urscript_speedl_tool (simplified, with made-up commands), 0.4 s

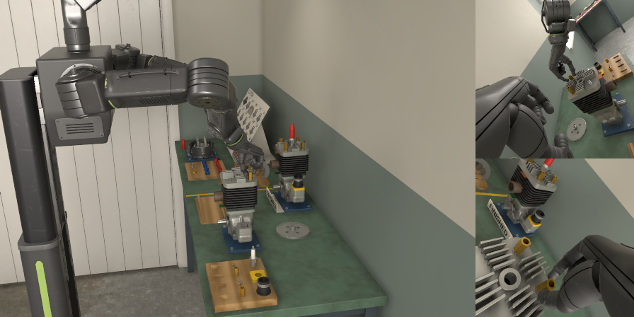R 30 543 1393, 3 100 2, 82 -3 56, 8, tips 14 24 105, 13 53 106, 5 37 62, -8 34 55, -18 33 50. L -83 462 1632, 17 95 -26, -51 31 80, 18, tips 14 -18 90, 14 -60 91, 5 -36 62, -8 -34 55, -18 -32 50. Base. Camera 776, -1 34 94, 100 2 0

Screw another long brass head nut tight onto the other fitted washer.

right: speedl(in_tool([0.000, 0.000, -0.001, 0.00, 0.00, 0.00]), a=5)
right: rq_move(255)
right: set_thumb([0.000, 0.026, -0.009])
right: set_index([0.002, -0.027, -0.009])
right: set_middle([0.000, 0.000, 0.000])
right: set_ring([0.000, 0.000, 0.000])
right: set_little([-0.001, 0.000, -0.003])
left: speedl(in_tool([-0.001, 0.000, 0.000, 0.00, 0.00, 0.00]), a=5)
left: rq_move(197)
left: set_thumb([0.000, 0.000, 0.000])
left: set_index([0.000, 0.000, 0.000])
left: set_middle([0.000, 0.000, 0.000])
left: set_ring([0.000, 0.000, 0.000])
left: set_little([0.000, 0.000, 0.000])
set_base([0.000, 0.000, 0.000])
